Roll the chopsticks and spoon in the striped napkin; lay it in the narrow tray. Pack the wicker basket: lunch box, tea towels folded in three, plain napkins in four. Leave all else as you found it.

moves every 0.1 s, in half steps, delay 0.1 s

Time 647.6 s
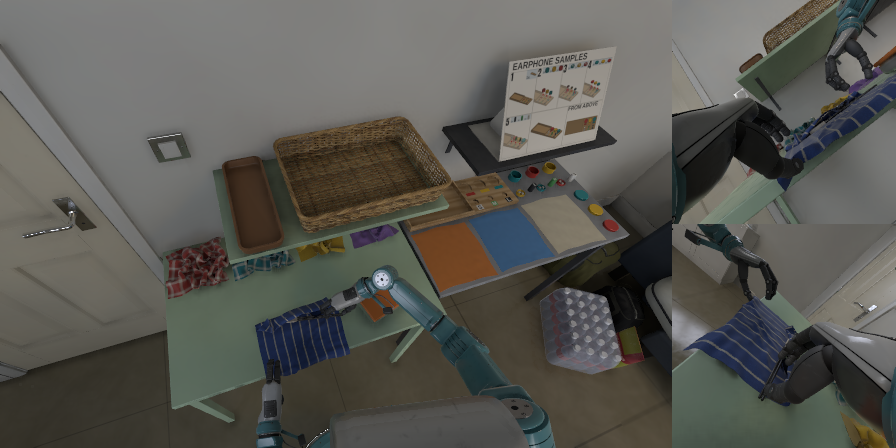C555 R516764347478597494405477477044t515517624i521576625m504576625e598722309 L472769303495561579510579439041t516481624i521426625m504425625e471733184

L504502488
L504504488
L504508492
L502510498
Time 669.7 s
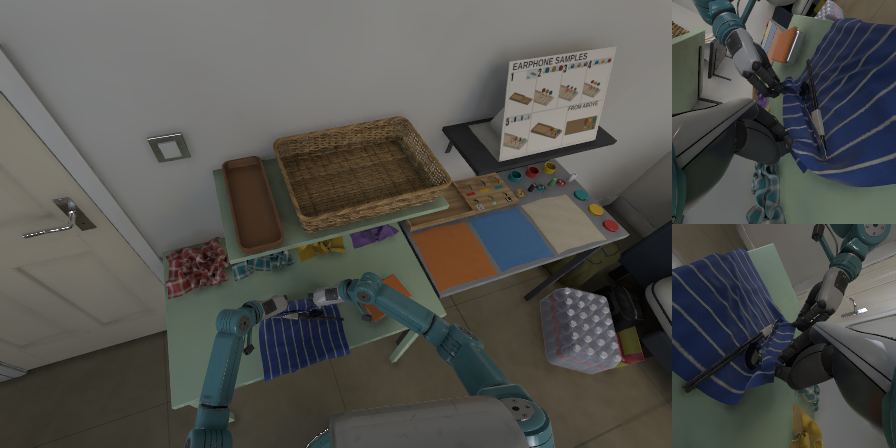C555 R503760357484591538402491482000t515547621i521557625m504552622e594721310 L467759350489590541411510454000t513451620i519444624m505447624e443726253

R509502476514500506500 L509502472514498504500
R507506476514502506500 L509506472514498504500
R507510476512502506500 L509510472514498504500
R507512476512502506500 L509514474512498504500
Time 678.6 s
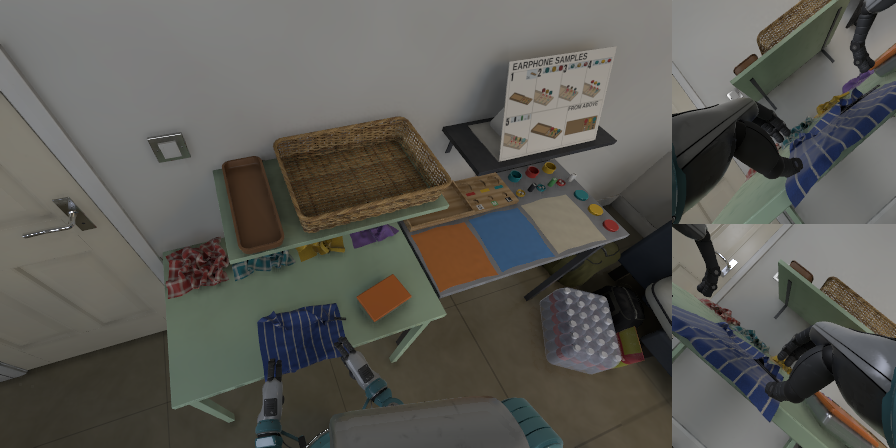C555 R520765317458568560466427559039t515520624i521574625m504574625e607735233 L473765301496567574508574434039t515480624i521426625m504426626e476731181

R502532498508502506500 L498534496508498500500
R500534500 L500536498
R500532500502500502500 L500534500504500502500
R500520500502500502500 L500522500
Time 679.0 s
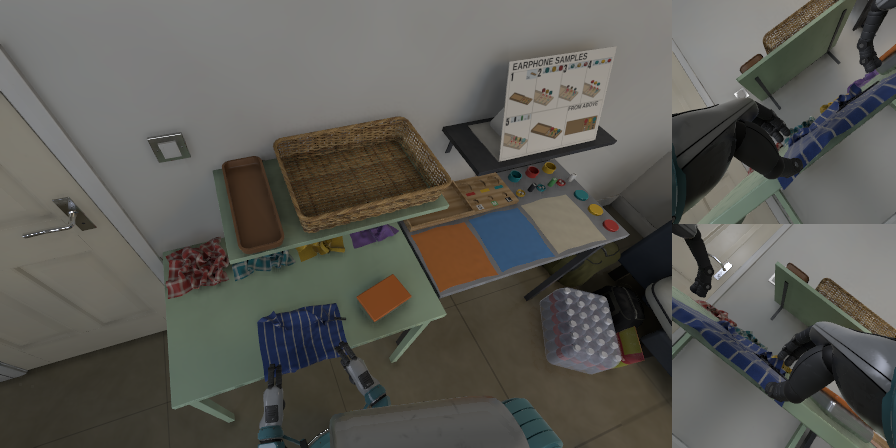C555 R520771316456563565470422555039t515520624i521574625m504574625e611737241 L473771300495562578510578439040t515480624i521426625m504426626e473732182

R500508500
hold
hold
R502506502502500500500t500499500 L498506500502500500500t500502500i500499500m500499499
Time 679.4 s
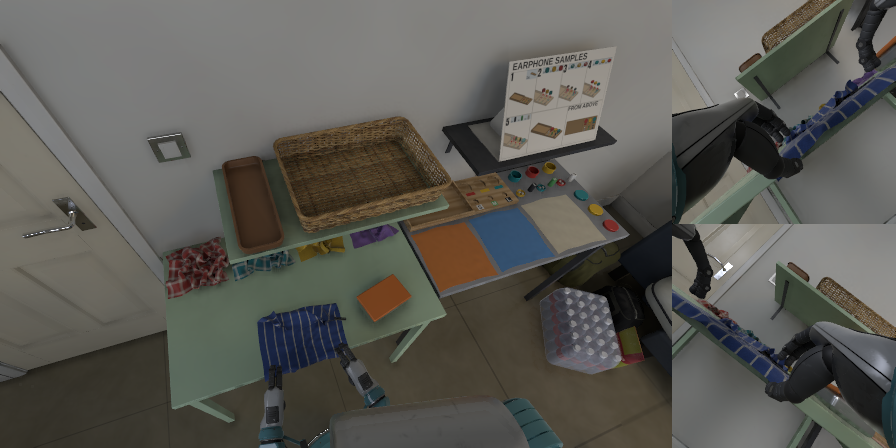C555 R520774316456562565471421554039t515520624i521574625m504574625e611737244 L473774300494561579510579439040t515480624i521426625m504426626e472733184

R502512504504500502500i500501500m500501500 L498512500506500500500t500503500i500497500m500497499
R504516506508500504500 L498518502508500502500m500497500
R504518506508500506500 L498520502510500502500t500503500m500497500
R504516508508500504500 L496518504508500502500i500498500
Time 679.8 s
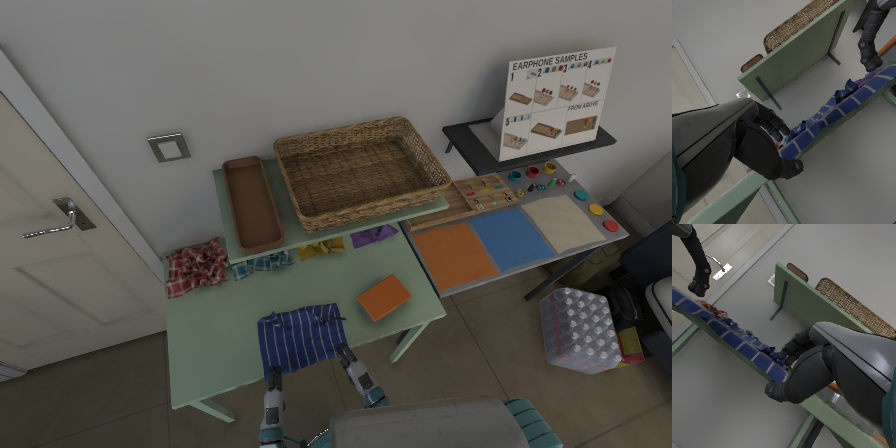C555 R521776316455559567472419552041t515519624i521575625m504575625e611738247 L473776300494558581509581442044t515483624i521423625m504423625e471734185

R500512510506500502500 L496514506506502502500m500499500
R496506514 L494508516
R492502518 L493506524500500500500
R492500518 L493502526
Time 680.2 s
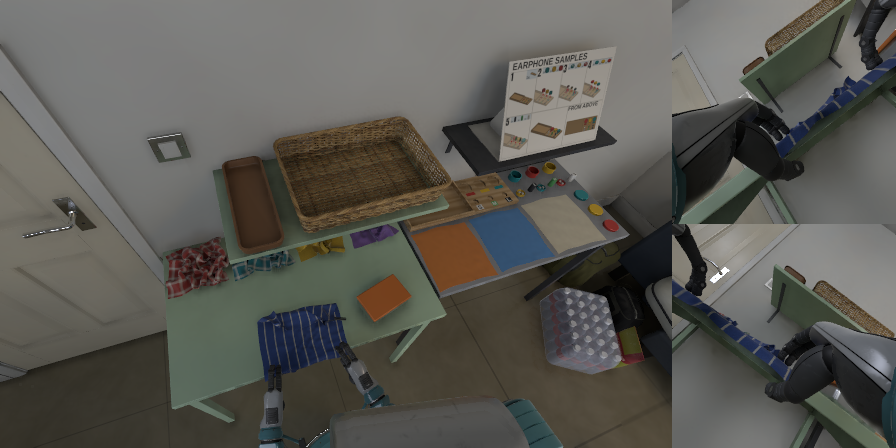C555 R521778319454555570474416548041t515519624i521575625m504575625e610739251 L472779302494554584508584446048t515485624i521422625m504422625e468735190

R494500516t500501500i500498500m500498500 L495500522t500498500i500503500m500502500
Rt500503500i500499500m500499500 Lt501496500i500502500m500501500
Rt500502500m500498500 L500498500t501491499i500505500m500502500
R500496496t500503500i500499500 L502494494t500496500m500504500
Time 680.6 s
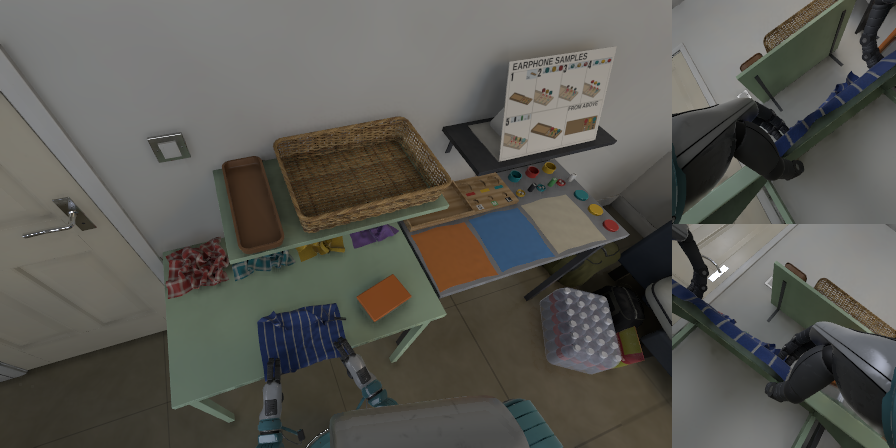C555 R520778322454555570474416548039t515520624i521574625m504574625e609739253 L471779307494554584508584446045t515483624i521423625m504423625e468737193

R502494496t501509498i500494499m500496499 L502492492t500495500i500504500m500503500
R502492496t500503500i500496500m500496500 L502490490t500501500i500501500m500501500
R502492496t500502500i500497500m500495500 L502490490t500497500i500504500m500504500
R502492498t499496501i500498501 L502490492i500504500
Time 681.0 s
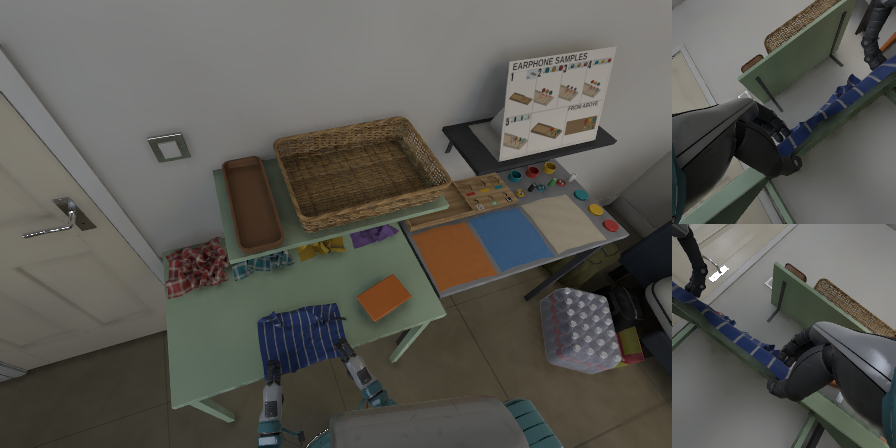C555 R520777321454555569473417548030t516525623i521570625m504571625e609739252 L471778305494555584508584446036t515477624i521427625m504426625e469736191

R502494498t500502500i500499500m500499500 L502492494i500504500m500504500
R502492496t500507499i500496499m500499499 L502492494t500502500i500504500m500504500
R502492496t501509498i500496499m500498499 L502492494i500504500m500504500
R502494496t500502501i500497501m500496501 L502492494i500504500m500504500
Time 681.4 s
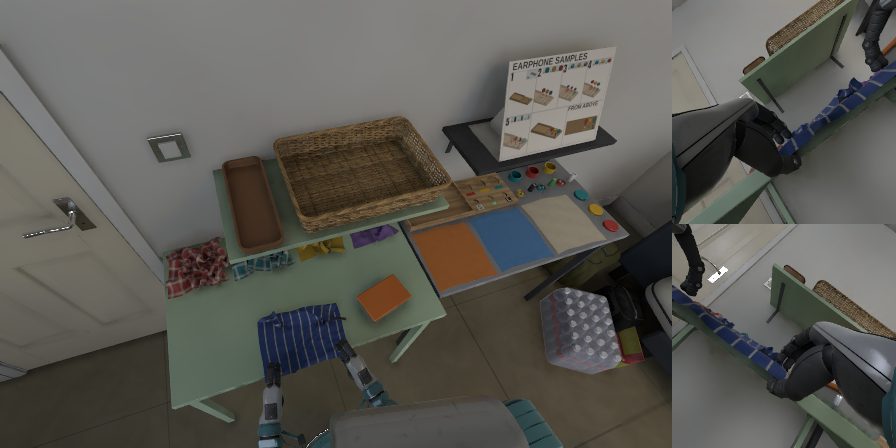C555 R520775320454555570474417548027t515526624i521568625m504568625e610739251 L472776304494555584508584446030t515476624i521432625m504431625e469735189

R502494498t499500501m500497501 L502494496i500504500m500504500
R502494498t499500502i500497501m500496501 L502496496i500504500m500504500
R502498498t500503500i500495500m500496500 Li500504500m500504500
R500500498t500502499i500497499m500499499 L500500498t500498500i500501500m499500500
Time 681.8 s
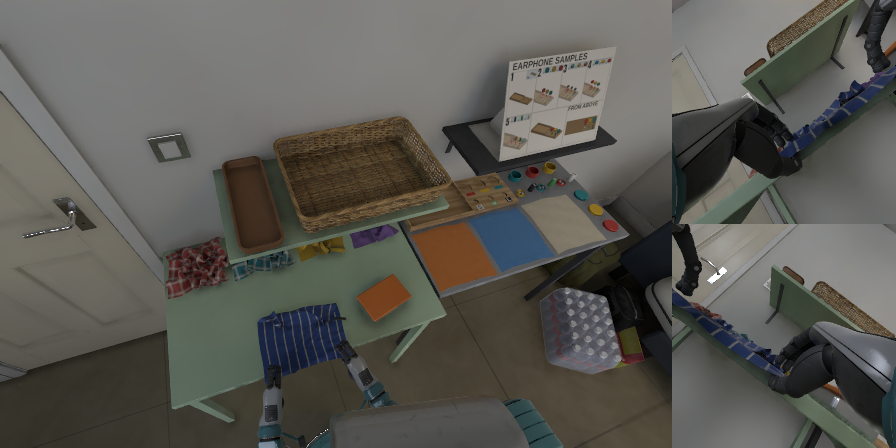C555 R521774320454555569474417548020t515529624i521564626m504564626e611738250 L472774303494554584508584446027t515478624i521437625m504436625e469734187

Rt501508498i500493498m500496499 Lt501488498i499506498m500502499
Rt500501500i500499500m500499500 Lt500495500i500501500m500502500
Rt500501500i500499500m500499500 Lt500493501
Rt500507498i499495499m500497499 Lt499499501
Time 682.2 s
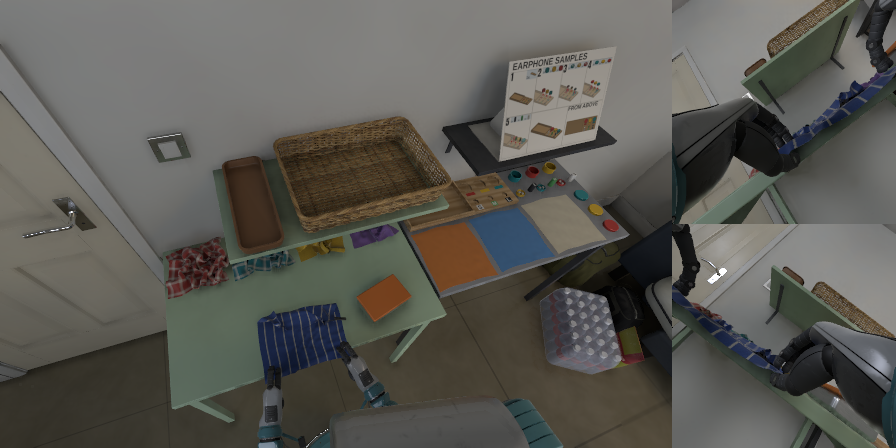C555 R521774320454555570474417548009t516535623i521558625m504560625e611738250 L472774302494554584508584446016t516471623i521442624m504438625e469734187

Rt500499500i500501500m500500501 Lt499497500
Rt500501500i500499500m500499500 Lt500494499i500504499m500502500
Rt499496502i500504501m500501501 Lt501485496i499510497m500505498
Rm500501500 Lt502481493i499513495m500507497
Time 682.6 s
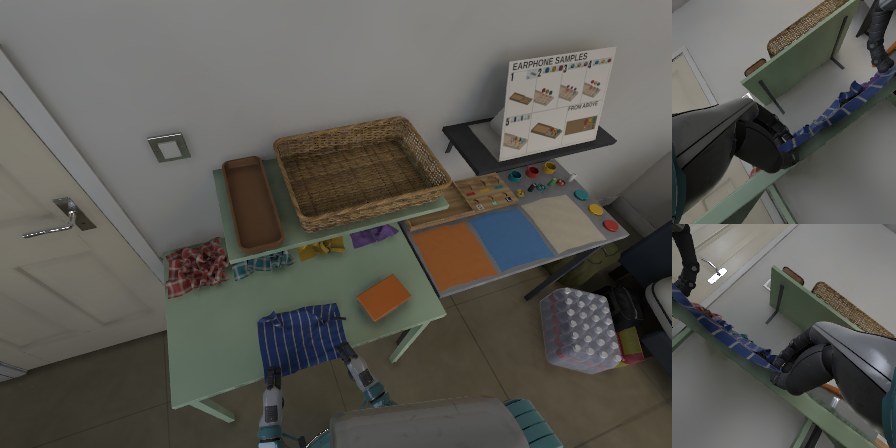C555 R521774319454555570474417548008t516536623i521558625m504560625e611738250 L472774302494554584508584446013t515468624i521441625m504440625e469734187

Rt500498501 Lt501488496i499508497m500505498
Lt501495498i500504499m500502500
Lt500501501i500501501m500498502
Lt500502501
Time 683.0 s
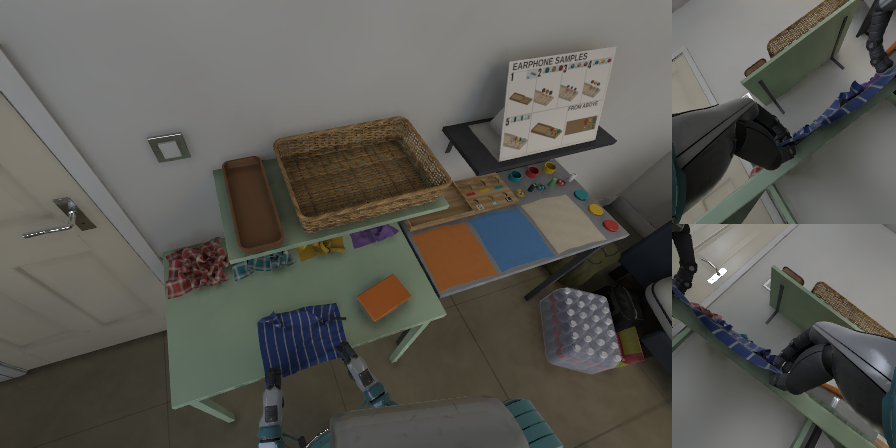C555 R521774320454555570474417548012t515533625i521560625m504560625e611738250 L472774302494554584508584446000t516460622i521447623m504446623e469734187

Lt500502501m500499501
hold
Lt500501500i500499500
Lt500502501
hold
Lt500502501i500499501
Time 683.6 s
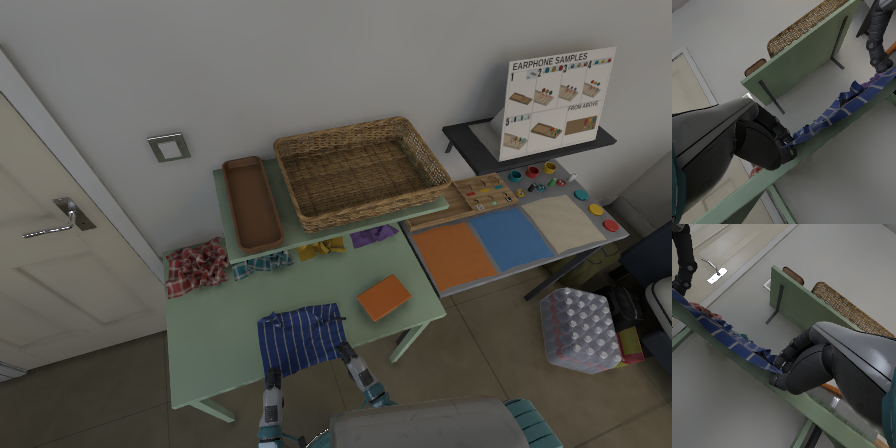C555 R521774320454555570474417548012t515533625i521560625m504560625e611738250 L472774302494554584508584446003t515463623i521446624m504444624e469734187

Lm500500501
Lt500501500
hold
Li500501500m500501500
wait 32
R502500498t500502500i500499500m500498500 L500500496
R502502496t500505499i500498500 L502500494t500498501i500498500m500499500
R502502494t501512496i500493498m500496498 L502500494
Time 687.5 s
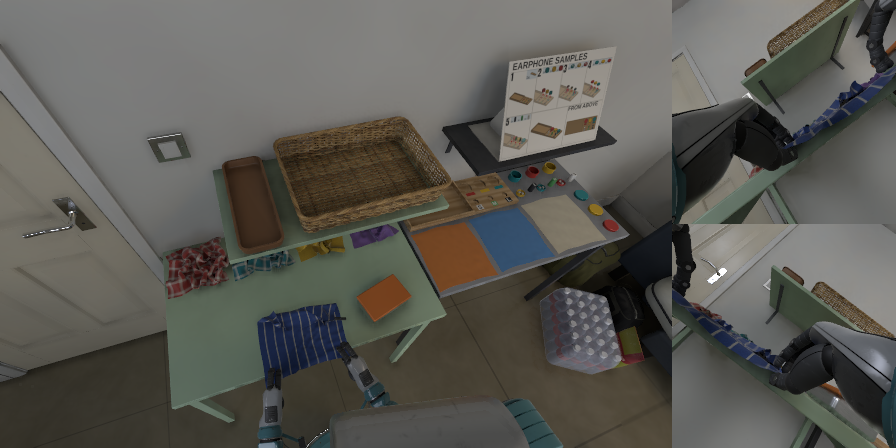C555 R521774319454555570474417548011t515534625i521560625m504560625e611738250 L472774302494554584508584446004t515465624i521446625m504445625e469734187

R502502494t500505500i500496500m500496500 L502500494i500503500m500503500
R504502494i500497501m500496501 L502502494t500494500i500505500m500505500
Ri500498501m500497501 L502502494t500494500i500506500m500505500
R502500496t500503500i500495500m500495500 Lt500493500i500506499m500506500
